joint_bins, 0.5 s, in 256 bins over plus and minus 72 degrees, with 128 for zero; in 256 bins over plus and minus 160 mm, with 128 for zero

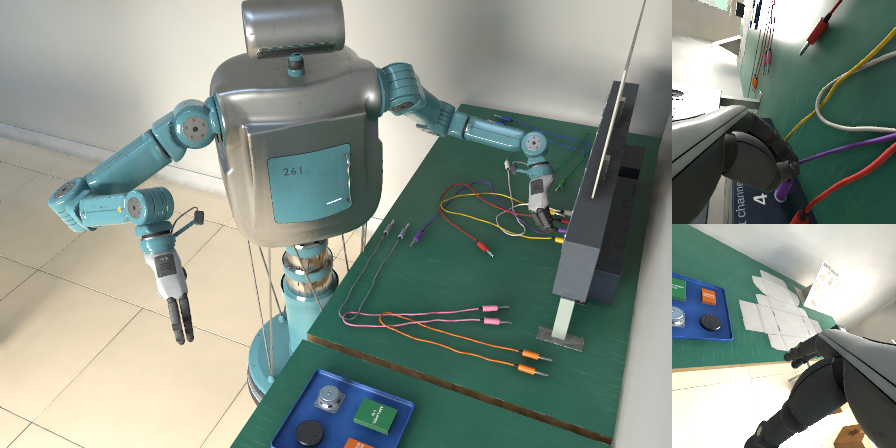R joints 23 67 -6 132 54 -84 40, 439 -342 235, 0 0 -100, 100 0 0, 96, tips 15 -12 123, 21 106 124, 4 106 125. L joints -34 31 55 92 92 -61 -109, 242 617 43, 36 38 -85, -73 68 -1, 0, tips 18 -43 123, 22 -53 125, 4 -53 124. Torso joints 292. Base. Camera 1348 -268 1114, -76 20 -62, 29 96 -4

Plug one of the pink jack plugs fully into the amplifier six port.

128 128 128 128 128 128 128 255 128 128 128 128 128 128 128 128 128 127 128 129 130 128 128 129 71 127 134 129 128 125 127 128 124 128 128 128 128 128
